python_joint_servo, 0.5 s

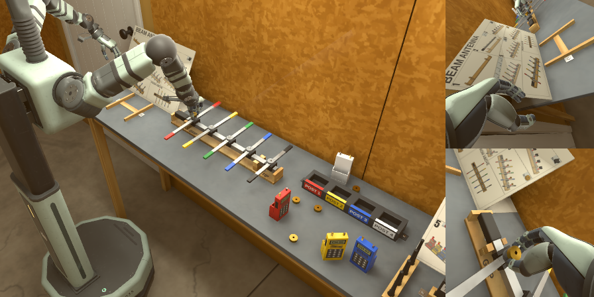R joints 134 36 7 115 -1 10 -52, 499 -242 92, 0 2 -100, 92 40 1, 19, tips 13 24 104, 21 56 105, 5 54 105, -8 36 48. L joints 130 35 -14 81 -36 -39 -73, 519 362 130, 0 0 -100, -50 86 0, 35, tips 13 -16 104, 20 -63 105, 6 -64 106, -8 -34 56. Torso joints 782. Base. Camera -376 -1242 1031, 55 53 -65, 68 -73 -2
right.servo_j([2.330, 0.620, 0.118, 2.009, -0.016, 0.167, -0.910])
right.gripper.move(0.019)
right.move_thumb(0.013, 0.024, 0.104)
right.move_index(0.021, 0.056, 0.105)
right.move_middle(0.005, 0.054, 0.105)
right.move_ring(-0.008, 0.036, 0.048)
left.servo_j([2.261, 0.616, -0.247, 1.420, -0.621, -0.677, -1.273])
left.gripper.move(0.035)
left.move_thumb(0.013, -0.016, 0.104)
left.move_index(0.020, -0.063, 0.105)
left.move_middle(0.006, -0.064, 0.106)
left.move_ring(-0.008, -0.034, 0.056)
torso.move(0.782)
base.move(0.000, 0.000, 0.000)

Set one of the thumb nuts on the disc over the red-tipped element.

right.servo_j([2.256, 0.302, 0.364, 2.082, 0.701, 0.411, 0.401])
right.gripper.move(0.004)
right.move_thumb(0.015, 0.029, 0.103)
right.move_index(0.019, 0.051, 0.104)
right.move_middle(0.005, 0.053, 0.105)
right.move_ring(-0.008, 0.035, 0.048)
left.move_index(0.020, -0.063, 0.106)
left.move_middle(0.006, -0.064, 0.105)
left.move_ring(-0.008, -0.034, 0.055)
